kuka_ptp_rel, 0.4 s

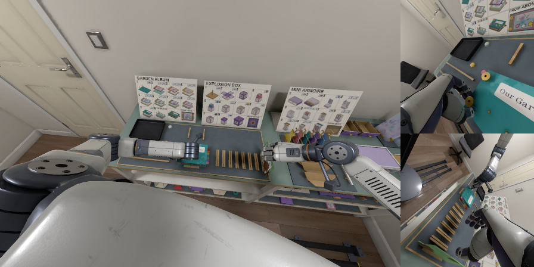R joints 40 60 -57 111 91 -55 -77, 469 -189 222, 35 7 -93, -25 97 -2, 60, tips 15 9 125, 21 84 125, 4 84 125, -12 85 122, -27 87 109. L joints 32 41 -77 107 21 -108 145, 385 257 67, 0 0 -100, -17 -98 0, 22, tips 15 -26 124, 24 -63 125, 7 -64 126, -10 -40 66, -21 -39 59. Torso joints 820. Base. Head 21 55. Camera 118 26 770, 54 20 -82, 36 -93 0

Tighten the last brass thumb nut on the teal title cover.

R: PTP_REL {A1 0.05, A2 -0.09, A3 -0.04, A4 -0.02, A5 -0.10, A6 -0.04, A7 0.10}
R: GRIP(59.3)
L: PTP_REL {A1 4.02, A2 7.45, A3 -11.08, A4 6.80, A5 -10.39, A6 14.22, A7 -16.58}
L: GRIP(2.7)
L: SET_thumb({thumb_x 2.0, thumb_y -22.4, thumb_z -7.1})
L: SET_index({index_x -1.4, index_y 9.2, index_z -3.5})
L: SET_middle({middle_x -1.1, middle_y 8.4, middle_z -4.4})
L: SET_ring({ring_x 0.0, ring_y 0.0, ring_z -4.1})
L: SET_little({little_x 0.4, little_y 0.0, little_z -2.8})
